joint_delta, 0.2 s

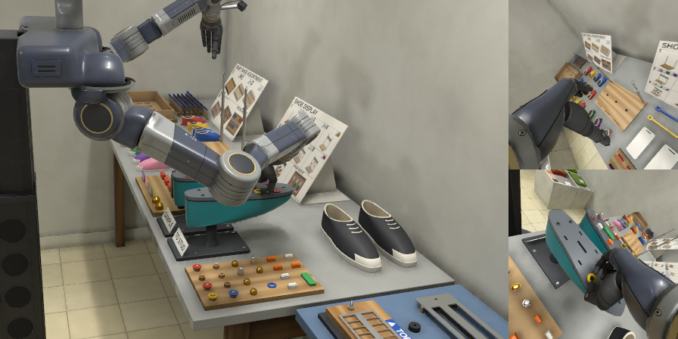R joints 22 68 -70 63 100 -89 -79, 499 -43 155, -2 3 -100, -43 90 4, 9, tips 17 30 107, 18 62 108, 7 44 67, -10 41 61, -22 40 55. L joints 56 100 -57 54 43 -104 53, 540 559 429, -1 0 -100, -34 -94 0, 96, tips 15 12 123, 21 -106 124, 4 -106 125, -13 -107 122, -28 -104 102. Torso joints 645. Base. Camera -42 -1451 753, 33 88 -33, 94 -33 6

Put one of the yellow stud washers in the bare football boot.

R500494498498496503494491t500502499i501496498m500500500r500500500l501499500 L500499500500500500500500 B500500500
